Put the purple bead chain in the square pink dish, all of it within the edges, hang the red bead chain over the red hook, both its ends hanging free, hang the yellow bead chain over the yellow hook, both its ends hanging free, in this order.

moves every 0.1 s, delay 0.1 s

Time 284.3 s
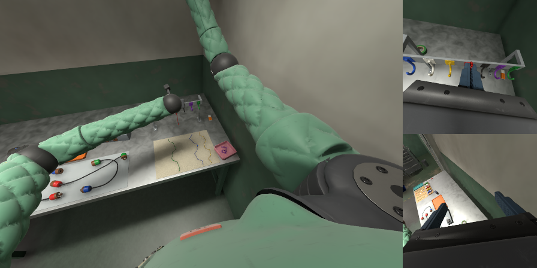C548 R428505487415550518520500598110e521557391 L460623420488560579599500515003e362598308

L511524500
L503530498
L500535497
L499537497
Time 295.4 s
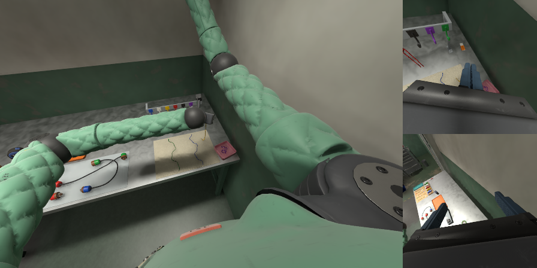C548 R427505487415550518520500598110e521557391 L502616394526560576595500468002e368591315

L467474517500493500500
L461482515501489500500
L455492513501487500500
L450498512500488500500
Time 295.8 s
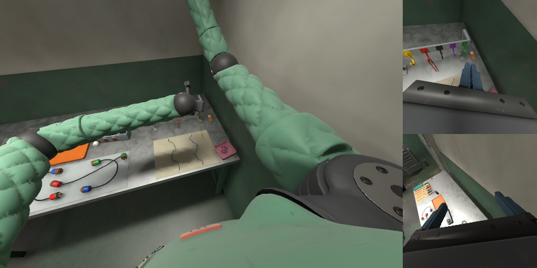C548 R427505487415550518520500598110e521557391 L486608401515560579598500482002e361586312

L448501510500488500500e479505481
L448502509500488500500e480506481
L454503508500489501500e483504484
L459505509500490501500
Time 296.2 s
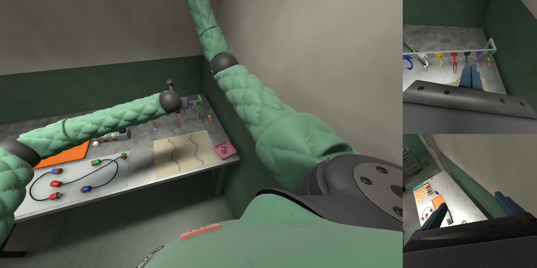C548 R427505487415550518520500598110e522557391 L464610406501560580600500499002e352586304

L468509511500492500500
L475515514501493500500
L481520517501494500500
R500498498 L486522517501494500500
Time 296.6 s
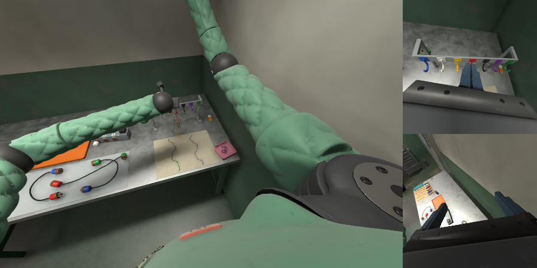C548 R427505487415550518520500598110e522557391 L452617413492560580600500510002e351589302

L485520511501496500500
L482515505501497500500
L478510498
L478509493
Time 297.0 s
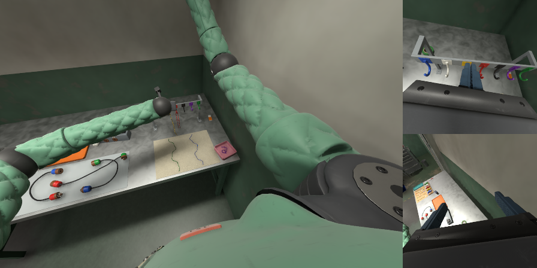C548 R428505487415550518520500598110e522557391 L445624416488559580599499515002e349593298

R499498497 L484516493
L492525495
L498532497
L501536497
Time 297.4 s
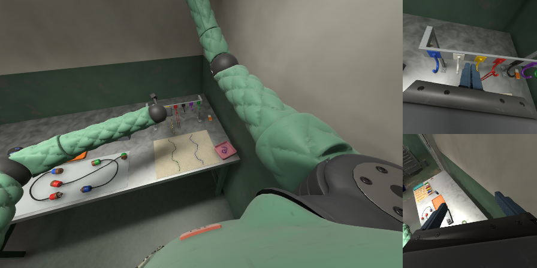C548 R427505487415550518520500598110e522557392 L440635415488559580599499515002e347598294

L503536497
L504535497
L504533497
L505531497
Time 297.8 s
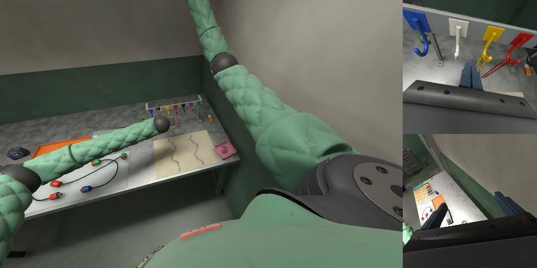C548 R427505487415550518520500598110e522557391 L442651414488559580599499515002e350606292

L504524498
L502513498
R500498498 L501505499
hold
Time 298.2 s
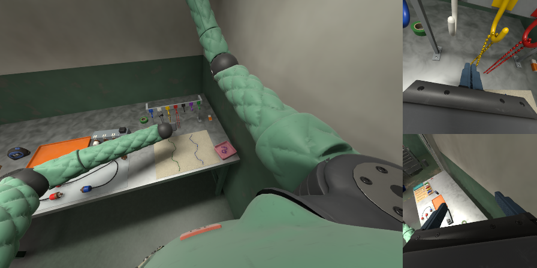C548 R428505487415550518520500598110e522557391 L443659414488559580599499515002e352611291

hold
hold
hold
hold
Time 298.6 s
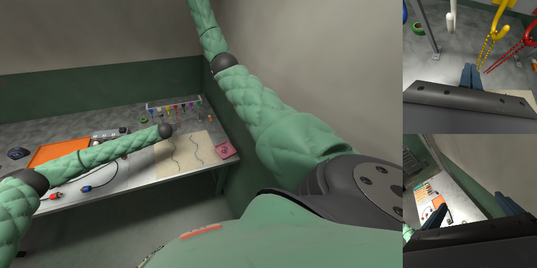C548 R428505487415550518520500598110e522557391 L443659414488559580599499515002e352611291

L499498499500500500520
hold
hold
hold
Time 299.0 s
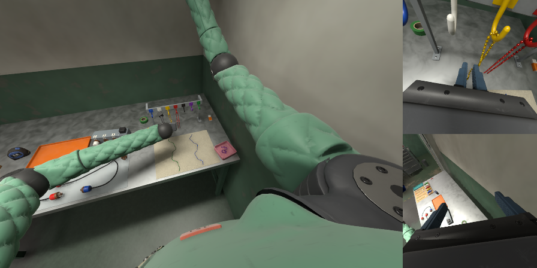C548 R428505487415550518520500598110e522557391 L443659414488559580599499515021e352610291

L501498497
L502497493
L503494486
L506490477
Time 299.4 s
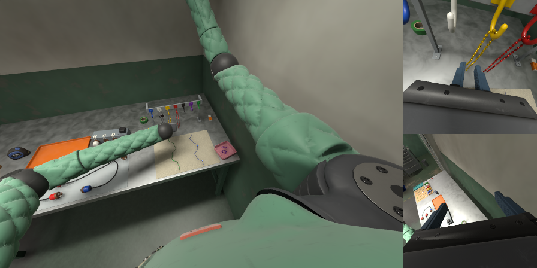C548 R427505487415550518520500598110e522557391 L444658411488559580599499515022e351611290

L508487469500500500504
L509483462
L508478459500500500527
L506473458
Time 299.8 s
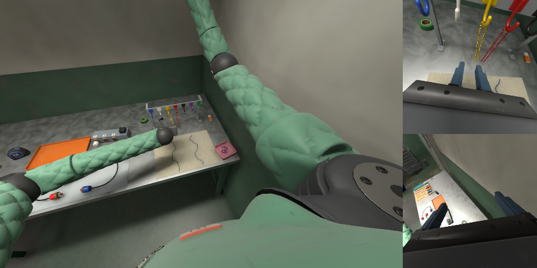C548 R428505487415550518520500598110e522557391 L447651396489559580599499515047e347610286

L502470459500500501524
L501468459
L501469462500500500515
L501472467
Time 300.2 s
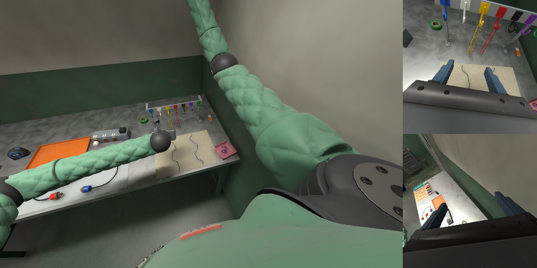C547 R427505487415550518520500598110e522557392 L448638379489559580599500514085e341607281

L500478474499500500505
L500486484
L501491490
hold
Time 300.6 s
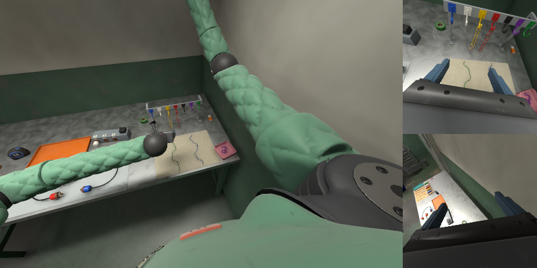C547 R427505488415550518520500598110e522557392 L448632371489559580599500514090e339605280

hold
L500499499
hold
hold
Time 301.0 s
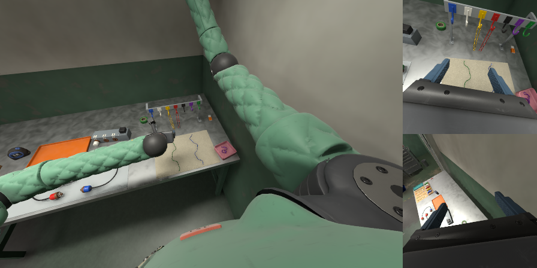C547 R427505487415550518520500598110e522557392 L448631371489560580599500514090e339604280

hold
L501499499
hold
hold
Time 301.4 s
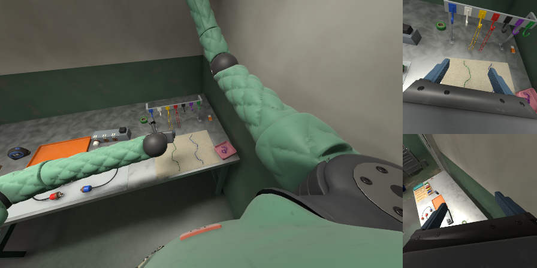C547 R427505488415550518520500598110e522557392 L448631371489559580599500514090e339604280

hold
hold
hold
hold
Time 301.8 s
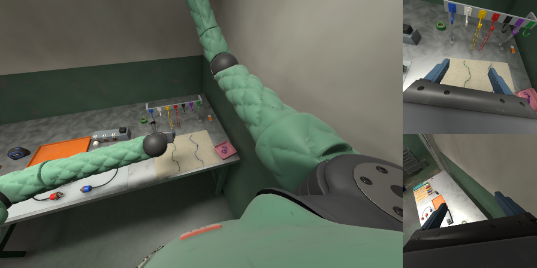C547 R427505488415550518520500598110e522557392 L448631371489560580599500514090e339604280

hold
hold
hold
hold
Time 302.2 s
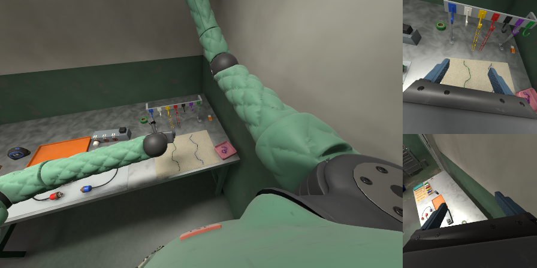C547 R427505488415550518520500598110e522557392 L448631371489560580599500514090e339604280

hold
hold
hold
hold
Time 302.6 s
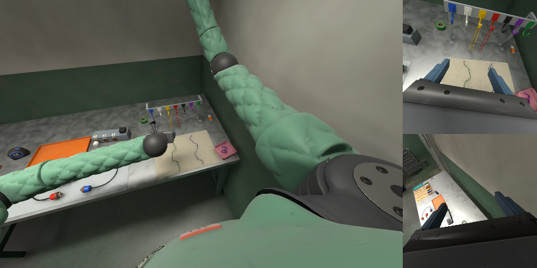C547 R427505488415550518520500598110e522557392 L448631371489560580599500514090e339604280

hold
hold
hold
hold
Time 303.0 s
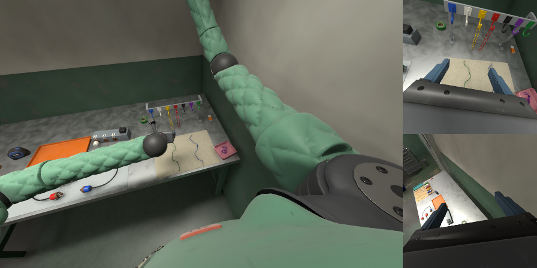C547 R427505488415550518520500598110e522557392 L448631371489560580599500514090e339604280

hold
hold
hold
hold
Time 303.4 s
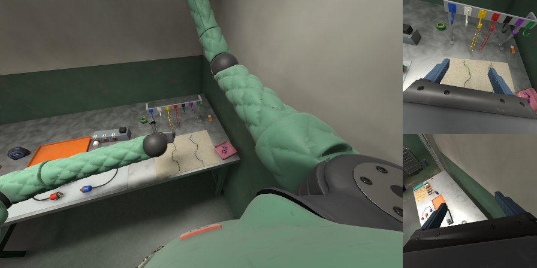C547 R427505488415550518520500598110e522557392 L448631371489560580599500514090e339604280

hold
hold
hold
hold
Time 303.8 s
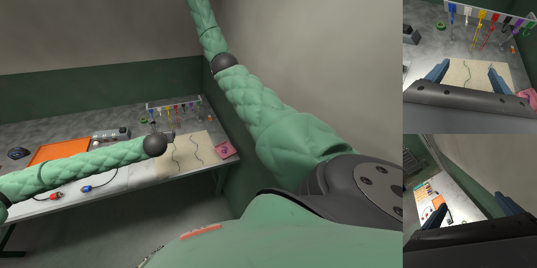C547 R427505488415550518520500598110e522557392 L448631371489560580599500514090e339604280

done
